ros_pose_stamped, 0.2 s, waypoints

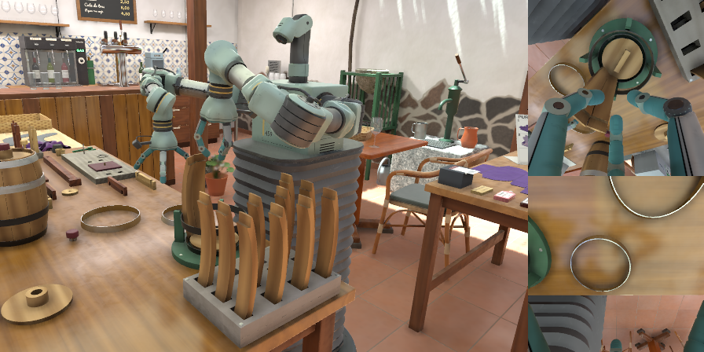R 391 -231 150, -1 0 -100, -50 -87 0, 142, tips 0 -108 127, 96 55 129, -95 55 129. L 389 70 289, -1 -12 -99, 9 99 -12, 34, tips 0 25 146, 22 -13 147, -21 -12 147. Base. Camera 966 925 545, -63 -72 -30, -76 65 3
right_pose: {position: {x: 0.3910, y: -0.2306, z: 0.1497}, orientation: {x: 0.966, y: -0.259, z: -0.003, w: 0.000}}
right_gripper: {position: 0.1421}
right_thumb: {thumb_x: 0.0000, thumb_y: -0.1083, thumb_z: 0.1274}
right_index: {index_x: 0.0956, index_y: 0.0545, index_z: 0.1287}
right_middle: {middle_x: -0.0946, middle_y: 0.0548, middle_z: 0.1292}
left_pose: {position: {x: 0.3892, y: 0.0704, z: 0.2889}, orientation: {x: -0.044, y: -0.997, z: 0.062, w: 0.001}}
left_gripper: {position: 0.0335}
left_thumb: {thumb_x: 0.0000, thumb_y: 0.0246, thumb_z: 0.1465}
left_index: {index_x: 0.0217, index_y: -0.0127, index_z: 0.1466}
left_middle: {middle_x: -0.0214, middle_y: -0.0119, middle_z: 0.1467}
base: {forward: 0.0000, left: 0.0000, turn_left: 0.000}

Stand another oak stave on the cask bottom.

right_pose: {position: {x: 0.3911, y: -0.2309, z: 0.1496}, orientation: {x: 0.966, y: -0.259, z: -0.003, w: 0.001}}
right_thumb: {thumb_x: 0.0000, thumb_y: -0.1091, thumb_z: 0.1266}
right_index: {index_x: 0.0957, index_y: 0.0547, index_z: 0.1285}
right_middle: {middle_x: -0.0961, middle_y: 0.0549, middle_z: 0.1278}
left_pose: {position: {x: 0.3613, y: 0.1243, z: 0.2868}, orientation: {x: -0.268, y: -0.962, z: 0.058, w: 0.015}}
left_gripper: {position: 0.0337}
left_thumb: {thumb_x: 0.0000, thumb_y: 0.0249, thumb_z: 0.1464}
left_index: {index_x: 0.0218, index_y: -0.0128, index_z: 0.1465}
left_middle: {middle_x: -0.0218, middle_y: -0.0127, middle_z: 0.1470}
